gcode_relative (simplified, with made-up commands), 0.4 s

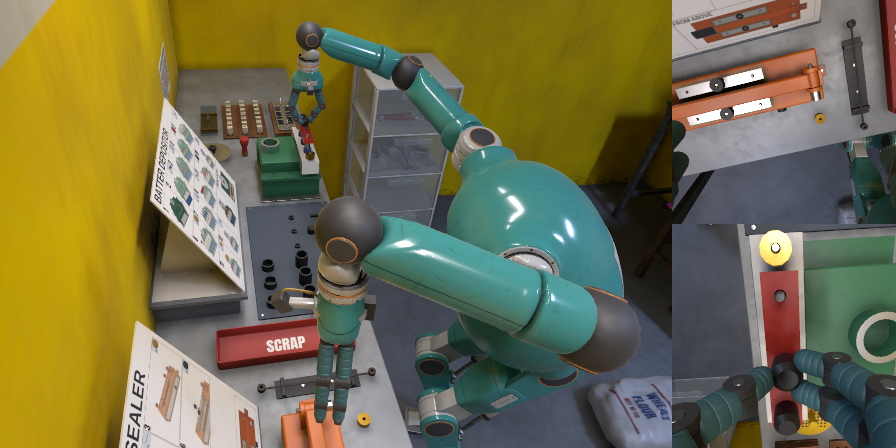R 545 -425 205, 2 1 -100, 96 28 2, 11, tips 0 -15 145, 12 15 146, -12 12 146. L 394 464 301, 0 0 -100, 0 -100 0, 126, tips 0 75 145, 12 -74 147, -12 -74 147. Base. Camera 397 858 862, 2 -78 -63, -99 -8 7

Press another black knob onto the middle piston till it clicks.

T1 G91 G1 X-0.2 Y-0.1 Z-9.5 A0.0 B0.0 C0.0 S0.0
